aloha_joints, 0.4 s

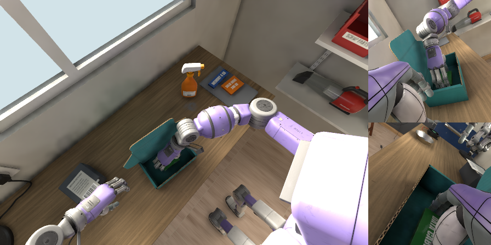R joints 108 11 -84 82 88 -56 -21, 500 144 820, 0 0 -100, 5 100 0, 79, tips 15 0 125, 21 93 126, 4 94 125, -12 93 121. L joints 90 69 -40 76 123 -92 -62, 491 359 938, -6 -24 -97, -32 92 -21, 44, tips 15 -17 124, 21 -76 125, 4 -77 125, -12 -77 121. Torso joints 328. Base. Camera 359 191 1577, 30 -27 -92, -64 -77 1
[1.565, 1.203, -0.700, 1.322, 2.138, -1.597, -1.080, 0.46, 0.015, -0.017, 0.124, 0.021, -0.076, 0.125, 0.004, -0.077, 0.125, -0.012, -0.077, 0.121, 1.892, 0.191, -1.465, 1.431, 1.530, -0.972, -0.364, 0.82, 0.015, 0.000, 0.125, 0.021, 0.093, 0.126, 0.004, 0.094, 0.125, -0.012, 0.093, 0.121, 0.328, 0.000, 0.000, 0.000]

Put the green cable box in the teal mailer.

[1.564, 1.203, -0.700, 1.322, 2.138, -1.597, -1.081, 0.46, 0.015, -0.017, 0.124, 0.021, -0.076, 0.125, 0.004, -0.077, 0.125, -0.012, -0.077, 0.121, 1.892, 0.190, -1.465, 1.430, 1.531, -0.972, -0.365, 0.94, 0.015, -0.007, 0.124, 0.021, 0.100, 0.126, 0.004, 0.100, 0.125, -0.013, 0.101, 0.121, 0.328, 0.000, 0.000, 0.000]
